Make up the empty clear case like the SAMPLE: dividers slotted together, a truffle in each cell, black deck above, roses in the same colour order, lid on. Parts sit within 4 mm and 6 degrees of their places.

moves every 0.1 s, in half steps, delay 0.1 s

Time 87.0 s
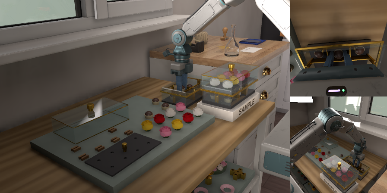C521 R536617564500600500561500579030e591508519

R500508500
R502502499500500500510
R502502499500500500507
hold
hold
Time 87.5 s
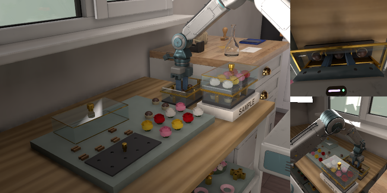C521 R537619564500600500561500579037e591509519

R498496501
R498482501
R500462500
R503432501
R498416497
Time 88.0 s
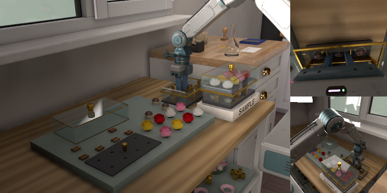C521 R536615564500600500561500579037e592507518

R480422479
R460444457499500498511
R441466438498500497500
R432482427497500495500
R426494421495500496500
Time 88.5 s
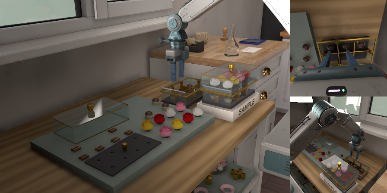C521 R527598554501600499561500579048e588499509

R428502420495498496500
R429508422497498495500e454516481
R432512427498500497500e455520483
R450520444
R470522467497500499500
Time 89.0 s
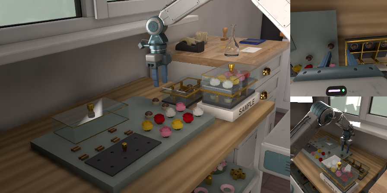C521 R510599536505600497561500579048e578502504

R490514487
R496506498
hold
R500500500
hold
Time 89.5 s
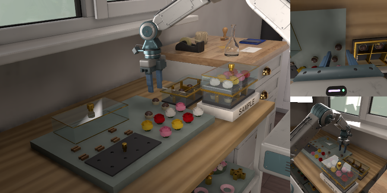C521 R506602531505600495561500579048e575504504

hold
R501514497
R501530497
R501552497
R502562499
R502550499
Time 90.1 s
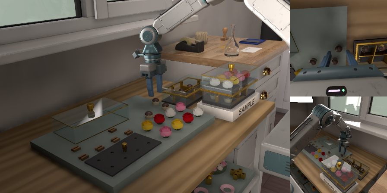C521 R507608531505600495561501579048e574507505

R500528500
R500510500
R500504500
hold
R500500500500500500479
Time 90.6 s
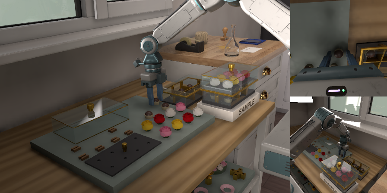C521 R507615531505600495561500579048e572510506

hold
hold
hold
R500496500
R500484500500500500495
R504466502
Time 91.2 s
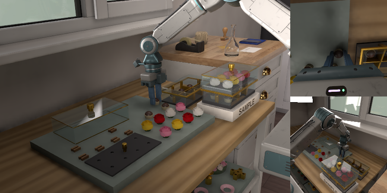C521 R507615531505600495561500579030e572510506

R517442513
R533424524
R554428539
R570446553
R583466564
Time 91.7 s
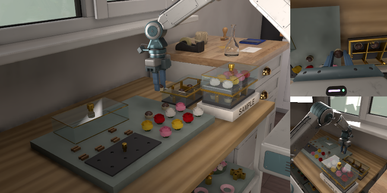C521 R513600535505600496561500580030e579501504

R587480566e558480519
R586490565e555486521
R586498565e551490518
R586500565e548492518
R589504565502500499500e546496519
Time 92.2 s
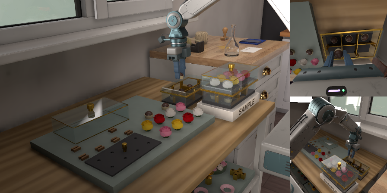C521 R538595554505600495561501579030e596496510

R589510565
R581514561
R560520545
R538522528
R516514511
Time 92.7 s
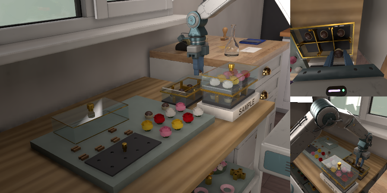C521 R557598568505600496561500579030e604497514

hold
R500500500
hold
hold
R502512499
R502528499
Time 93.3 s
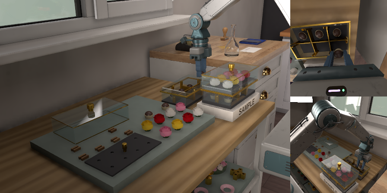C521 R559600569506600496561500579030e605498515

R502550499
R500562500
R500564500
R499556498
R499538498
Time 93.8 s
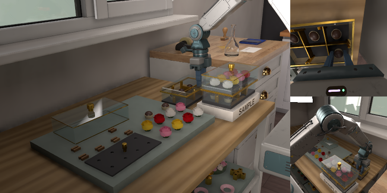C521 R559614569506600496561500579030e602504520

R500520500
hold
R500504500500500500510
R500504500500500500507
hold
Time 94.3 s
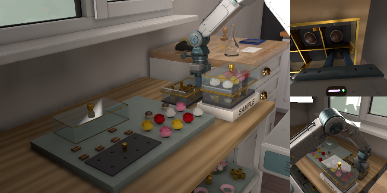C521 R559618569506600496561500579039e601505521

hold
R502496499
R500480500
R500460500
R500434500
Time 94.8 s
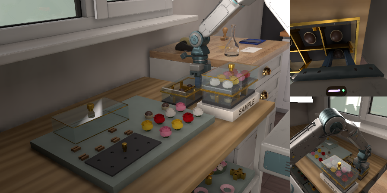C521 R559617569506600496561500579037e602505521

R498418497
R481426476
R460448454500500500511
R442470432e483478468
R434482423
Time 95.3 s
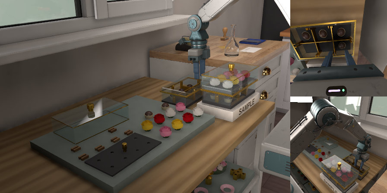C521 R555600564505600496561500579048e603496513

R430490416
R429496414
R429498414
R428498417498500501500
R428500417
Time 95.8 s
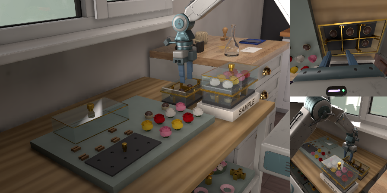C521 R535597541505600496561500579048e593492502

R430502416
R429502414
R429500414
R430502416e457512479
R430504416e456516482
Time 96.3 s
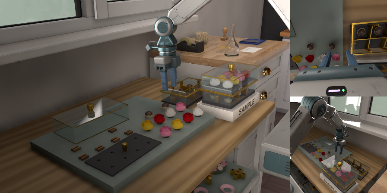C521 R516598519505600496561500579048e582493495

R431508418
R433512421
R449516440
R467518461
R485510483
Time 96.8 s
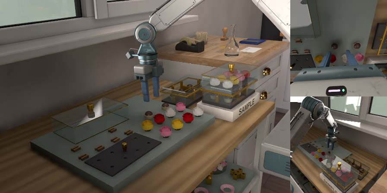C521 R500601500505600496561500579048e571498490

R496504493
R501500502
R501500502499500498500
hold
hold
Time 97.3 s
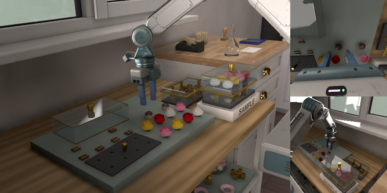C521 R499602499506600496561500579048e570499490

hold
R502514499
R502532499
R502552499
R502562499
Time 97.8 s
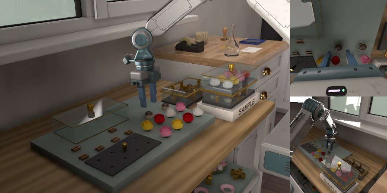C521 R499606498506600496561500579048e568501491

R502550499
R500530500
R500512500
hold
hold
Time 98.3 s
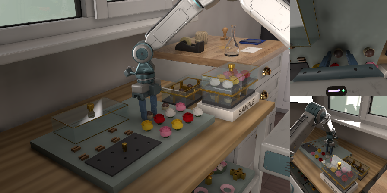C521 R499615498506600496561500579048e565505492

R500498500500500500479
hold
R500500500
hold
R501498502
R501482502500500500495
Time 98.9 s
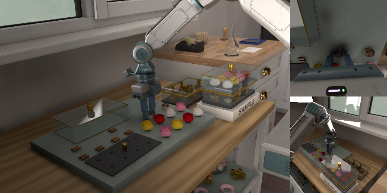C521 R499615498506600496561500579030e565504492

R506462506
R522440524
R540428546
R558440568
R569460582
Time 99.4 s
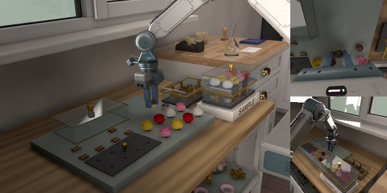C521 R505602505506600496561500579030e575496493

R574478591500500500500e559480532
R576488590
R577496589
R575500588
R576500590
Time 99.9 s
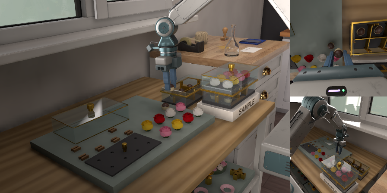C521 R525598528505600495561500579030e589492500

R577502591
R577504591
R573506585
R558508568
R540508546
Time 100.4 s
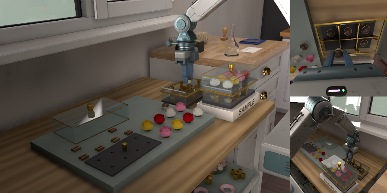C521 R544599551505600495561501579030e599494508

R519506524
hold
R500500500
hold
hold
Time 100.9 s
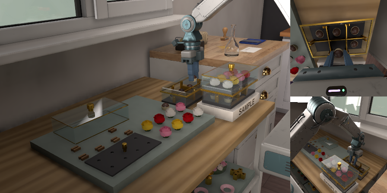C521 R548600555506600496561500579030e599494509

R499512498
R499528498
R500550500e495520522
R502562499
R502564499
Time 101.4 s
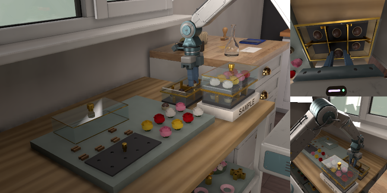C521 R548609555506600495561500579030e598498513

R499556498
R499538498
R500522500
hold
R500504500500500500510
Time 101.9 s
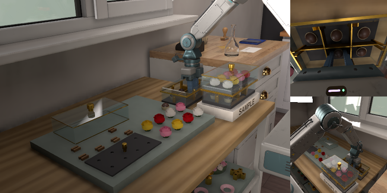C521 R548618555506600496561500579030e595502516

R500504500500500500507
hold
hold
R500496500
R500482500
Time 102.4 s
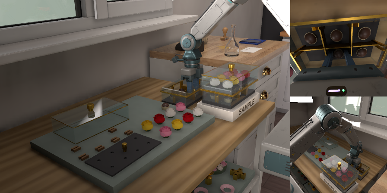C521 R548618555506600496561500579037e595502516

R501464502
R501434502
R498412497500500500511
R484410482
R467424461
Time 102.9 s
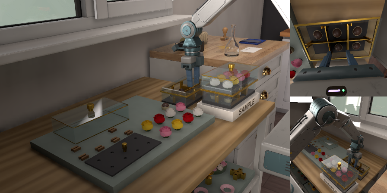C521 R547601554505600496561500579048e599494509

R449448442
R440468429
R433486421e474494473
R431494421
R432502422
